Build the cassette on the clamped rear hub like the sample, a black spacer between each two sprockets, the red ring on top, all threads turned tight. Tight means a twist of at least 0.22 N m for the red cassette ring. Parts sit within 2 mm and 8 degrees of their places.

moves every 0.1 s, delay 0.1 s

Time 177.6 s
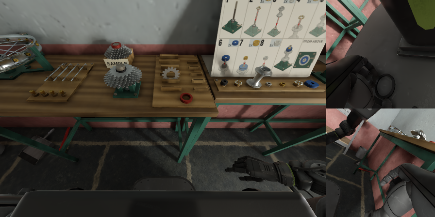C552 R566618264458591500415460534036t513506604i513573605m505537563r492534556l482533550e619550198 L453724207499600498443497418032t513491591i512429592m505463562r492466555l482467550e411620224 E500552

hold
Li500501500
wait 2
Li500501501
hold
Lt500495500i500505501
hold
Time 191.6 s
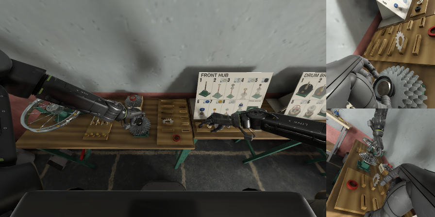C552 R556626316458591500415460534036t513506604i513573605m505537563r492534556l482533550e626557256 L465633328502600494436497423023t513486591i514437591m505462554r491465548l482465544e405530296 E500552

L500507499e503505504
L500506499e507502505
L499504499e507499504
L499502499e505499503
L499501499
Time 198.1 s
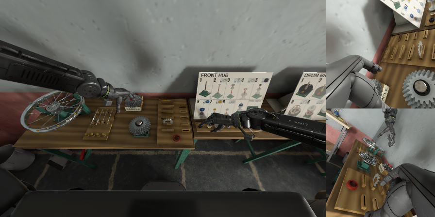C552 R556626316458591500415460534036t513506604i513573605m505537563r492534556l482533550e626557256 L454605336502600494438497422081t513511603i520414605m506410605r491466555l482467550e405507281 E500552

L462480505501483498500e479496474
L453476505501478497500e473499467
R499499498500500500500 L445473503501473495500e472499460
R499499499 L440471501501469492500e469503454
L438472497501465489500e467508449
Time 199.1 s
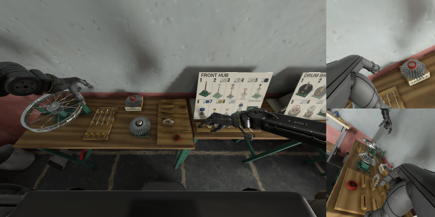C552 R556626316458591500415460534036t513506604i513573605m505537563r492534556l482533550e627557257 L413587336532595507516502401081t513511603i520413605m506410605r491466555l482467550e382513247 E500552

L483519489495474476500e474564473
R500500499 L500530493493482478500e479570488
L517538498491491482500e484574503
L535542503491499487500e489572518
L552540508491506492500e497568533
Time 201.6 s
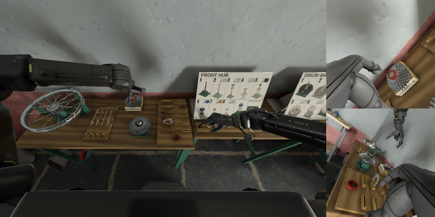C552 R556626316458591500415460534036t513506604i513573605m505537563r492534556l482533550e626557256 L458600348479598500500500400081t513511603i520412605m506410605r491466555l482467550e401535294 E500552

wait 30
Lt500492501i500503500m500504500
Lt500487501i500509500m500509500
Lt500484501i500512500m500513500
Lt500486500m500513500
Lt500487500i500509499m500512500
Lt499486500i500512500m500512500
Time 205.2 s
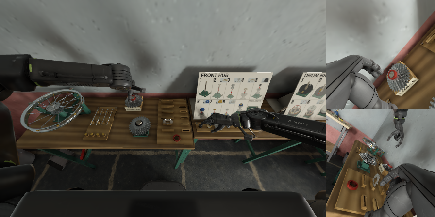C552 R556626316458591500415460534036t513506604i513573605m505537563r492534556l482533550e626557256 L458600348479598500500500400059t513495604i520424605m505423605r491466555l482467550e401535294 E500552

Lt500486500i500513500m500512500
Lt500489500i500512500m500512500
Lt500497500i500511500m500512500
Lt500498500i500504500m500505500
Lt500498500i500504500m500504500
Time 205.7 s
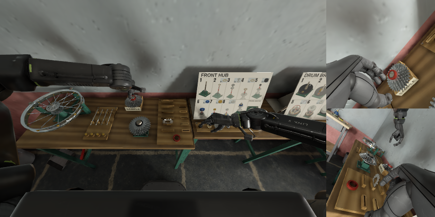C552 R556626316458591500415460534036t513506604i513573605m505537563r492534556l482533550e626557256 L458600348479598500500500400024t513478604i520441605m505441605r491466555l482467550e401535294 E500552

Lt500496499i500501499m500501499
Lt500499500i500502500m500502500
Lt500498500
Lt501493498i500503499m500504499r500500498l500500499
Lt500499500i500499500m500501500r500501500l501500500
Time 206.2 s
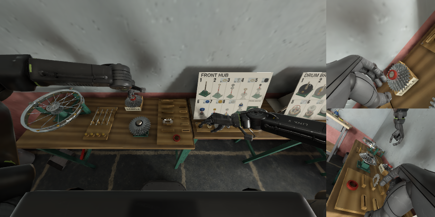C552 R556626316458591500415460534036t513506604i513573605m505537563r492534556l482533550e626557256 L458600348479598500500500400017t513475604i520445605m505445605r491466555l482467550e401535294 E500552

L502500498t500502500i500500501m500499500
L515500496t499504501i500499501m500498501l500500501e515490508
L531500493e532479515
L547502490e550470521
L558505487e561473523
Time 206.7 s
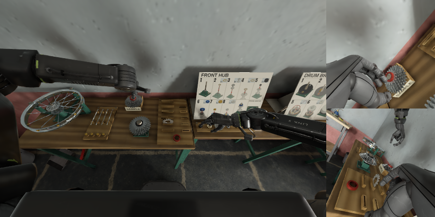C552 R556626316458591500415460534036t513506604i513573605m505537563r492534556l482533550e627557256 L465600347480598500500500400018t513475604i520445605m505445605r491467555l482467550e405532296 E500552

L562512486e569481523
L562520486e570491521
L558528487e566506520
L554535487e561519518
L550542488
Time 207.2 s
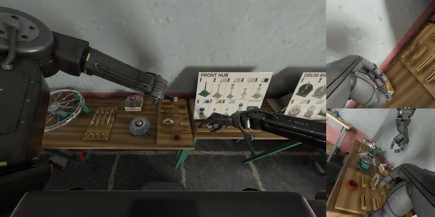C552 R556626316458591500415460534036t513506604i513573605m505537563r492534556l482533550e626557256 L490608342479598500500500400018t513476604i520445605m505445605r491467555l482467550e431525306 E500552

L547547489
L543550490
L538552491e536555508
L525550493e519560506
L512546495e509554503
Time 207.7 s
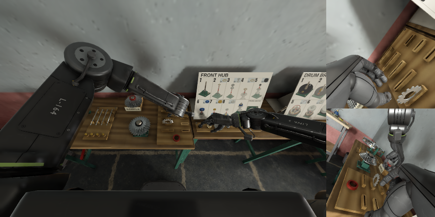C552 R556626316458591500415460534036t513506604i513573605m505537563r492534556l482533550e626557256 L509628339479598499500499400018t513476604i520445605m505445605r491467555l482467550e452541311 E500552

L501537497
L497528498
L497515499
L498507499
hold
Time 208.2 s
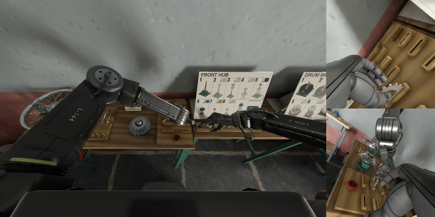C552 R556626316458591500415460534036t513506604i513573605m505537563r492534556l482533550e626557256 L510640338479598500500500400018t513476604i520445605m505445605r491467555l482467550e455556312 E500552

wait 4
L498499499
R498499499
hold
hold
hold
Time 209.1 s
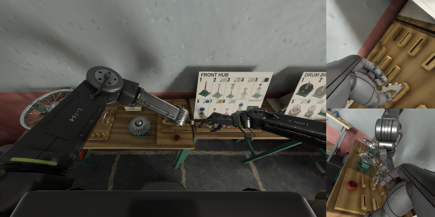C552 R555626316458591500415460534036t513506604i513573605m505537563r492534556l482533550e626557256 L510641338479598500500500400018t513476604i520445605m505445605r491467555l482467550e455556312 E500552

L499499499
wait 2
Rt500498500i500503500m500500503
Rt500493501i503508501m499503518
Rt500491500i504510500m499522536
Rt500490500i505512499m499544538
Rt500492499i505508499m501544524
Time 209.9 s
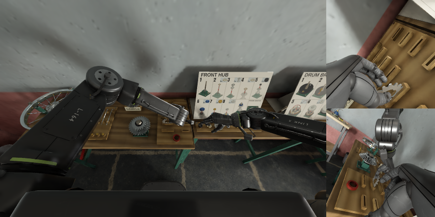C552 R555626316458591500415460534053t513499605i516582606m504546591r492534556l482533550e626557256 L510641338479598500500500400018t513476604i520445605m505445605r491467555l482467550e455556312 E500552

Rt500493498i503505499m501530507
Rm501514500
Rt500497499m500509499
hold
Rm500503500
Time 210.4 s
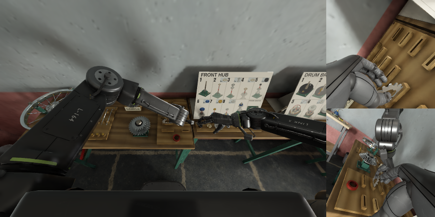C552 R555626316458591500415460534081t513490603i520589604m505588605r492534556l482533550e626557256 L510641338479598500500500400018t513476604i520445605m505445605r491467555l482467550e455556312 E500552

hold
Lt500498500i500503500m500503500
Lt500495500i500505500m500505500
L499499498m500505500
Lt500496500i500505500m500505500
Lt500496500i500505500m500505500
Lt500496500i500505500m500505500
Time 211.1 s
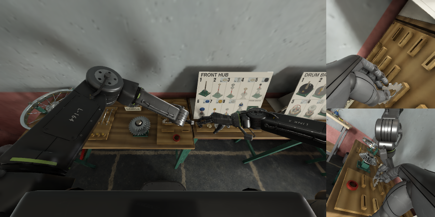C552 R555626316458591500415460534081t513489603i520589604m505590605r492534556l482533550e626557256 L510641338479598500500500400008t513471604i520450605m505451605r491467555l482467550e455556312 E500552

Lt500496500i500506500m500506500
Lt500496500
Lt500499499i500502499m500501499
Lt501493497i499503498m499502498l501500499
Lt501487495i499505497m499505497r500500498l501500498
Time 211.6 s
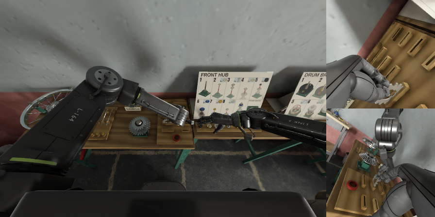C552 R555626316458591500415460534081t513489603i520589604m505590605r492534556l482533550e626557256 L510641338479598500500500400000t513468605i520456606m506456606r491467555l482467550e455556312 E500552

Lt502485494i498506497m499507496
Lr500500497l501500498
Li498507497l501500498
Lr500500498
Lr500500498l500500498
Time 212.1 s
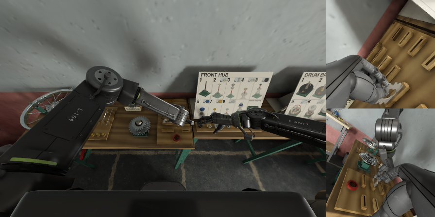C552 R555626316458591500415460534081t513489603i520589604m505590605r492534556l482533550e626557256 L510641338479598500500500400000t513466604i519456605m505456605r492467552l483467548e455556312 E500552

L499498499
L498489498r500500498l500500498
L496478498
L485466498t501487495r500499498l500499498e486470501
L473461498500497498500e477457499
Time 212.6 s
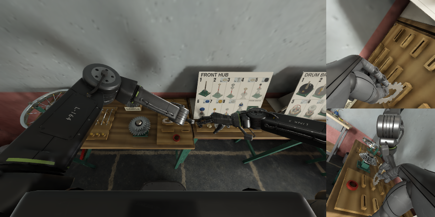C552 R555626316458591500415460534081t513489603i520589604m505590605r492534556l482533550e626557256 L509637337479598500500500400000t513466604i520456605m505456605r492467550l482467545e453554312 E500552

L465466497497490492500e464463498
R499499498 L463475497493483486500e453482497
L465482498491478481500r500499499l500499499e443497495
L467487499490475479500
L470490499490474479500
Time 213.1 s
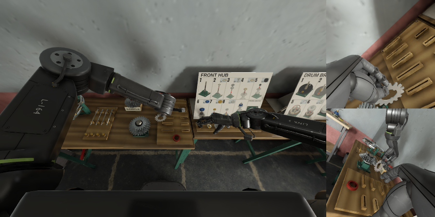C552 R555626316458591500415460534081t513489603i520589604m505590605r492534556l482533550e626557256 L497625337497600491518492402000t512466604i520456605m505456605r492466548l482465543e438543311 E500552

L472490498490475479500
L474491498490475479500r500499499
L475492497490475479500
L475493497490475479500
L475494497490475479500
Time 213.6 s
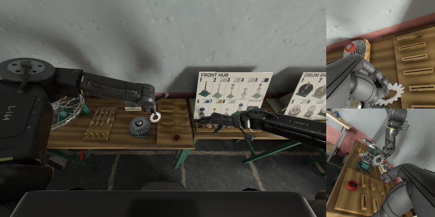C552 R556626316458591500415460534081t513489603i520589604m505590605r492534556l482533550e626557256 L487622336532593482546468417000t512466604i520456605m505456605r492464547l482465543e417546306 E500552

L476495497490475479500e461509478
L476496495490474479500e463510476
L476496494490474478500e464509474
L476496494490475478500
L476497493490475478500
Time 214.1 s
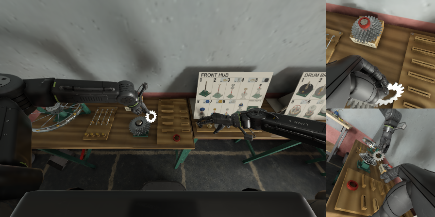C552 R556626316458591500415460534081t513489603i520589604m505590605r492534556l482533550e626557256 L478619335565575488558441444000t512466604i520456605m505456605r492464547l482465543e400551296 E500552

L476498493490475479500
L476499492490475479500
L475500491490475479500
L474502489490475479500
L473503487490475479500
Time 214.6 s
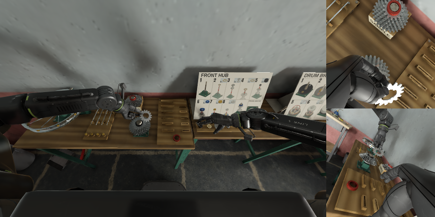C552 R556626316458591500415460534081t513489603i520589604m505590605r492534556l482533550e626557256 L469618332586551507551418475000t512466604i520456605m505456605r492464547l482465543e386556282 E500552

L471504486490476479500
L471505486491477481500
L478504489494484486500
hold
hold
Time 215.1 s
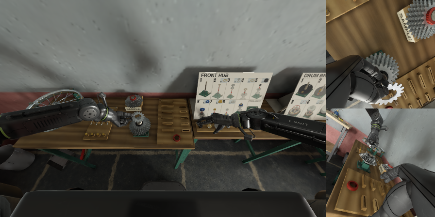C552 R556626316458591500415460534081t513489603i520589604m505590605r492534556l482533550e627557257 L459620329591530530532405499000t512466604i520456605m505456605r492464547l482465543e377559266 E500552

hold
hold
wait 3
L501500498
hold
hold
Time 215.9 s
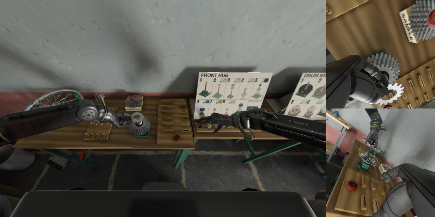C552 R556626316458591500415460534081t513489603i520589604m505590605r492534556l482533550e627557257 L459620328591529531531405499000t512466604i520456605m505456605r492464547l482465543e376559264 E500552

hold
hold
L500507499499501503500
L500514500498501507500
L500518500498502508500
L500517500498501507500
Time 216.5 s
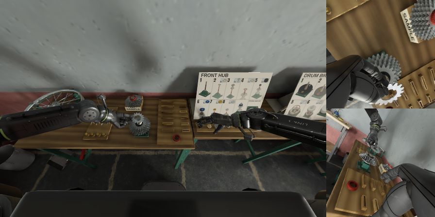C552 R556626316458591500415460534081t513489603i520589604m505590605r492534556l482533550e627557257 L459622328590532530534406500000t512466604i520456605m505456605r492464547l482465543e377560266 E500552

L500514499499501505500
L500511498e504500508
L500509499
L500508499500500501500
L499507499500499505500
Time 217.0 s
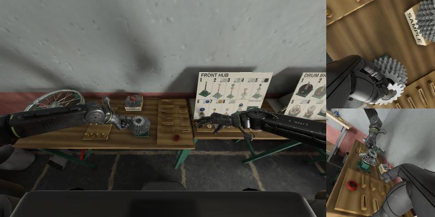C552 R556626316458591500415460534081t513489603i520589604m505590605r492534556l482533550e627557257 L459628328588539528540408501000t512466604i520456605m505456605r492464547l482465543e379560270 E500552

L500505499500499510500
L500504498500498513500
L501503499500498514500
L500502499500498510500
L500500499500499506500
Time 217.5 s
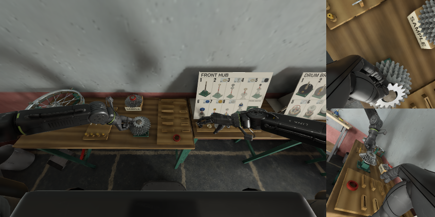C552 R556626316458591500415460534081t513489603i520589604m505590605r492534556l482533550e626557257 L459631328582550529551414502000t512466604i520456605m505456605r492464547l482465543e381560273 E500552

hold
L499499499
hold
hold
hold
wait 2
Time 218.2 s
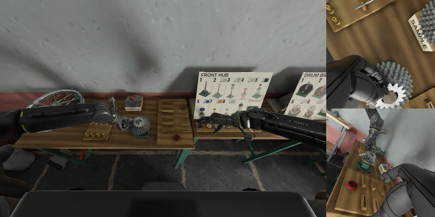C552 R556626316458591500415460534081t513489603i520589604m505590605r492534556l482533550e626557256 L459631328579554530556417503000t512466604i520456605m505456605r492464547l482465543e381560275 E500552

L498500499
hold
hold
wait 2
Re500506497
Re500511494 L499499499
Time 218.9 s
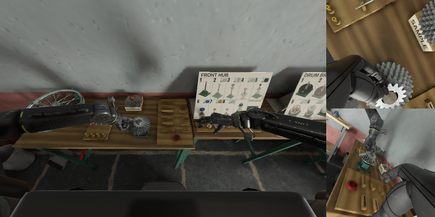C552 R556626316458591500415460534081t513489603i520589604m505590605r492534556l482533550e626557256 L458631328579554530556417503000t512466604i520456605m505456605r492464547l482465543e381560275 E500552

Re500514493
Re500513493
Re500513493
Re500513493
Re500512493
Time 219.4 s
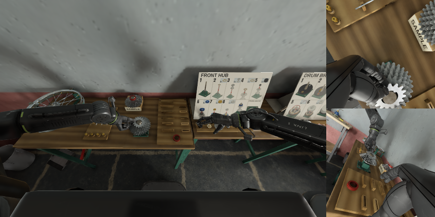C552 R556626316458591500415460534081t513489603i520589604m505590605r492534556l482533550e627562254 L458631328579554530556417503000t512466604i520456605m505456605r492464547l482465543e381560275 E500552

Re499514494
Re499514493
Re498516493
Re498518491
Re497520491
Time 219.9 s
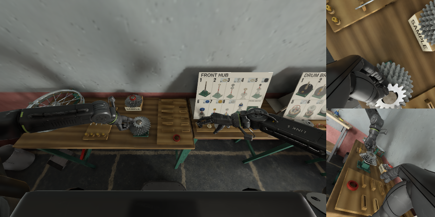C552 R556626316458591500415460534081t513489603i520589604m505590605r492534556l482533550e626567251 L458631328579554530556417503000t512466604i520456605m505456605r492464547l482465543e381560275 E500552

Re496522491
Re494525490
Re492530488
Re489535487
Re485541486
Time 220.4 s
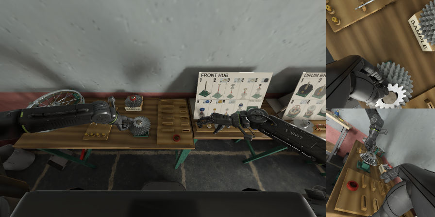C552 R555626316458591500415460534081t513489603i520589604m505590605r492534556l482533550e625577246 L458631328579554530556417503000t512466604i520456605m505456605r492464547l482465543e381560275 E500552

Re479547485
Rt500502501m500499500e473551486 Lt500488495
R492503499500501498500t500510501i500494501m500494500e474544492 L498499499t500494498i499503499m500503498
R478508498500501495500t500509501i500489501m500488500e480531501 L497498499t501500500i500499500m500499500
R462513498500500490500t500511501i500489501m500489500e486519512 L496498499t500501500
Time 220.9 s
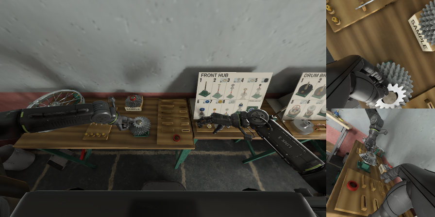C552 R555626316458591500415460534081t512491604i520587605m505588605r492534556l482533550e616595240 L458631328579554530556417503000t512466604i520456605m505456605r492464547l482465543e381560275 E500552

R449517497500500485500t500502501i500500501m501500500r500500499l500500499e486515522 L495499499t500502500i500498500m500499500
R442519497500500481500t500495499i501500500m500499500r500499500l500499500e481517530 L489501499t500502500i500498500m500498500
R438521496501500478500t500498499i500499499m500498500e472523535 L481504500t500503500i500497500m500497500
R439523496501500478500t500501499i500499499 L474499500501503502500t500507500i500492500m500492500r500502502l500500501
R442527496501500480500i500498499 L471489500502508505500m500492500r500501505l500502504
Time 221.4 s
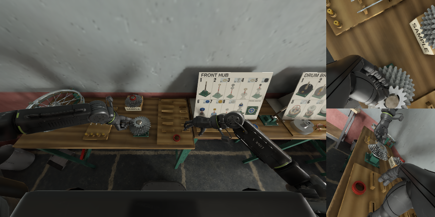C552 R536634315478598499408480535070t512496605i520578606m505579605r492533556l482532550e609603249 L455631328579554530556417503004t512469604i520453605m505453605r492464547l482465543e380560272 E500552

R455531497501500484500t500503500m500499500r500501500 L472480500504514509500r500501504l500501503
R471534498501500490500i500499500m500498500l501501500 L475475501505520513500l501502503
R486528499501500495500t500507501i500497501m500496500r500501498l501501498 L478472501506523516500r500500502l501501503
R496517499501500498500t500501500i500499500m500499500r499500500l500501500 L479471502506523516500l501501503
Rt500505500i500497500m500498500r500500499l500500499 L484476501504518513500l500500502
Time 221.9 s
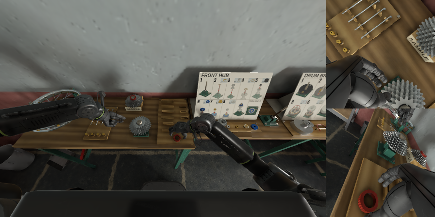C552 R520647314499600499406500534062t512502605i520577606m505576605r492534555l482533550e595613257 L444625328576563517565425486017t512475604i520446605m505445605r492466552l482467547e377556266 E500552

Rt500504500i500498500r500500498l500500498 L490486500502511508500r500500502
Rt500498500i500502500m500502500r500500501l500500501 L496494499l500500501
Rl500500501 Lt500500501
Lr500500502
hold
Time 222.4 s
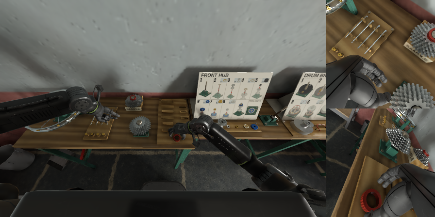C552 R520649314500600500406500534060t512503605i520576606m505576605r492534555l482533550e595614257 L439619329570571507570434472018t512476604i520446605m505445605r492466554l482468550e376554264 E500552

hold
hold
R502500499 L502499499
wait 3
R501498499
R501490499
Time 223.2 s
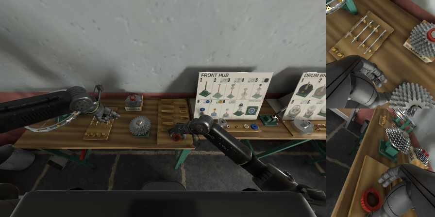C552 R520649314500600500406500534062t512502605i520577606m505577605r491534556l482533550e595613257 L439619329570571507570434472018t512476605i520446605m505445605r492466556l482468550e376554264 E500552

R501479499
R501469499
R501463499e504491514
R500465499e508487517
R500470499e510484518
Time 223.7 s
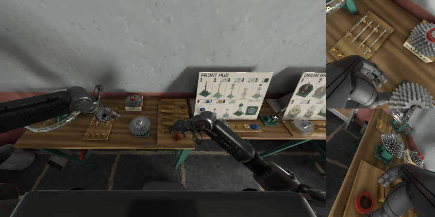C552 R520640314500600500406500534062t512502605i520577606m505577605r491534556l482533550e596612259 L439619329570571507570434472018t512476605i520446605m505445605r492466556l482468550e376554264 E500552

R500480499e508487513
hold
hold
hold
hold
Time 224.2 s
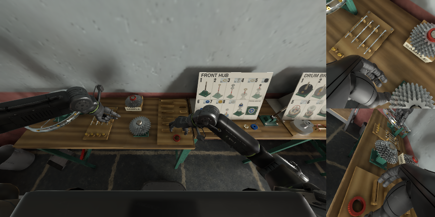C552 R520633314500600500406500534062t512502605i520577606m505577605r491534556l482533550e599608264 L439619329570571507570434472018t512476605i520446605m505445605r492466556l482468550e376554264 E500552

hold
R497498498501497502500
R492495495502493505500
R485491491503487509500e501497504
R478487488504482514500e503495506
R472481485506477519500e503493508
